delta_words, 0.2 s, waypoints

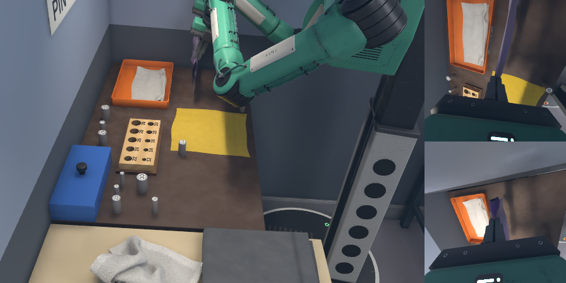R 8 710 1623, -31 95 -1, 95 31 0, 2. L 9 711 1444, -30 95 0, 95 30 1, 2. Base. Camera 899, 5 60 80, 100 -8 0

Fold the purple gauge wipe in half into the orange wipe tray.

R left 1 tipaway 0 open 2 L left 1 near 1 tipaway 0 open 2 B500500500
